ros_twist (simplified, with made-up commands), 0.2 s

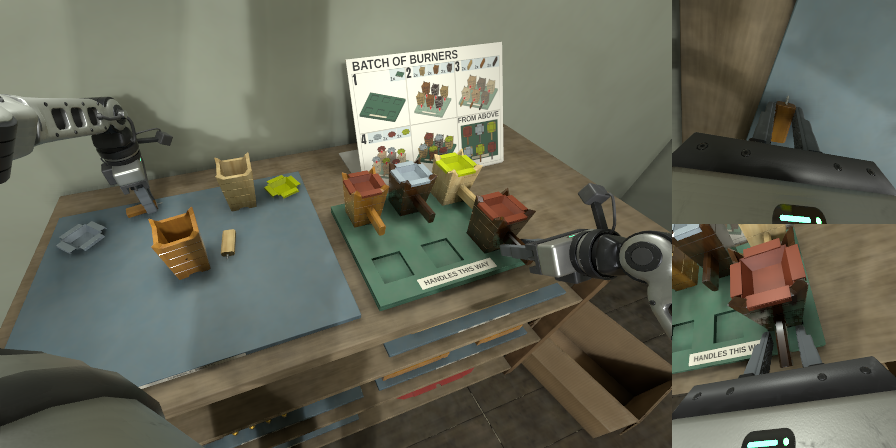R 591 -96 910, 49 53 -69, 71 -70 -2, 33. L 398 651 877, 0 0 -100, -56 -83 0, 24. Base. Head 26 45. Camera 113 36 1339, 63 32 -71, 45 -90 0

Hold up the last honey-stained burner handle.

right_twist: {linear: {x: 0.000, y: 0.000, z: 0.000}, angular: {x: 0.00, y: 0.00, z: 0.00}}
right_gripper: {position: 0.036}
left_twist: {linear: {x: 0.000, y: 0.000, z: 0.000}, angular: {x: 0.00, y: 0.00, z: 0.00}}
left_gripper: {position: 0.000}
cmd_vel: {linear: {x: 0.000, y: 0.000}, angular: {z: 0.00}}
head: {pan: 0.00, tilt: 0.00}
